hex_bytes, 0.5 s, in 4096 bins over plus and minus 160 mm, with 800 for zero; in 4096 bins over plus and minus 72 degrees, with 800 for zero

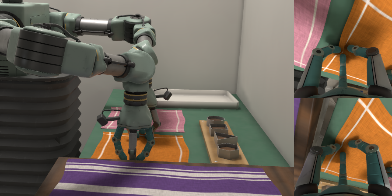R -22 420 1032, -1 100 0, 5 0 100, 24, tips 0 -17 144, 25 10 145, -14 8 143. L -3 421 1234, 2 100 -1, 84 -2 -54, 18, tips 0 22 144, 13 -7 143, -13 -8 142. Base. Camera 433, 1 24 97, 100 -3 0

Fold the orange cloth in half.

800800800800800800F538008158057E77F680B8167F58027FA806803800800800FFF8007D88037E480E7FA82981C7F6800800800
